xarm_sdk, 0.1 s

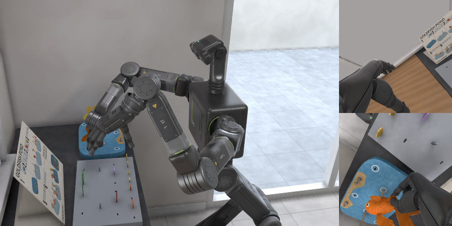R 484 -316 102, -2 -92 -39, 6 39 -92, 0, tips 15 39 124, 17 53 125, 6 45 63, -10 43 56, -22 42 51. L 455 381 482, 0 0 -100, -100 0 0, 96, tips 15 12 123, 21 -106 124, 4 -106 125, -13 -107 122, -28 -104 102. Base. Camera 500 1346 1089, -20 -87 -46, -98 20 3
right.set_servo_cartesian([483.7, -315.7, 101.9, -112.9, 2.7, 177.6])
right.set_gripper_position(0)
right.move_thumb(15.2, 39.0, 123.8)
right.move_index(17.0, 52.7, 125.2)
right.move_middle(6.3, 45.4, 63.0)
right.move_ring(-10.5, 42.8, 55.8)
right.move_little(-22.2, 41.5, 51.0)
left.set_servo_cartesian([455.1, 380.6, 481.7, 179.9, -0.2, -90.0])
left.set_gripper_position(850)
left.move_thumb(15.1, 12.0, 123.1)
left.move_index(21.1, -105.7, 124.2)
left.move_middle(4.0, -106.2, 125.3)
left.move_ring(-12.5, -106.9, 121.5)
left.move_little(-28.1, -104.4, 102.2)
base.move(0.0, 0.0, 0.0)

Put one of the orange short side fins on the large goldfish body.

right.set_servo_cartesian([482.9, -320.6, 100.1, -113.0, 2.7, 177.6])
right.set_gripper_position(4)
right.move_thumb(17.8, 48.1, 120.8)
right.move_index(18.5, 42.3, 121.3)
right.move_middle(6.3, 44.5, 63.6)
right.move_ring(-10.8, 42.6, 55.6)
right.move_little(-21.8, 41.5, 50.9)
left.set_servo_cartesian([455.2, 380.8, 481.6, 179.9, -0.1, -90.0])
base.move(-0.1, 0.0, 0.0)
